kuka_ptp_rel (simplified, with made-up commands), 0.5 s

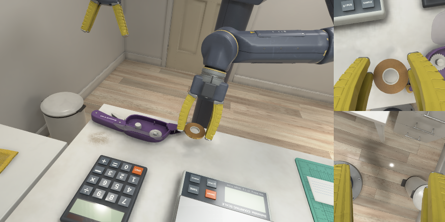R joints 60 58 -68 117 92 -91 53, 562 -292 192, 30 16 -94, 50 -87 1, 110. L joints 64 29 -87 92 67 -89 112, 680 151 67, 44 8 -90, 26 -96 4, 59. Camera 1104 267 468, -70 -35 -62, -52 84 11

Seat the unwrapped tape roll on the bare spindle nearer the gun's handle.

R: PTP_REL {A1 0.01, A2 0.00, A3 -0.01, A4 0.04, A5 0.00, A6 -0.03, A7 0.05}
L: PTP_REL {A1 -0.68, A2 -12.47, A3 1.51, A4 -10.32, A5 -2.07, A6 1.22, A7 1.66}
L: GRIP(56.4)
